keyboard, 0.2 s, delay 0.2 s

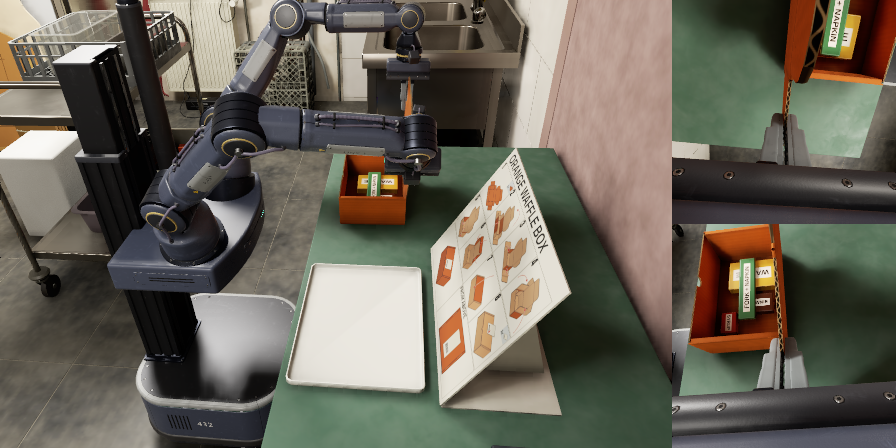R 138 576 1002, 4 73 68, 100 2 -8, 2. L 167 549 1334, -3 99 -10, -100 -2 8, 2. Base. Camera 744, -2 57 82, 100 4 0

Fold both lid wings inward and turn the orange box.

R> d2 w9 e5 x2 L> a15 w6 i1 q12 x2
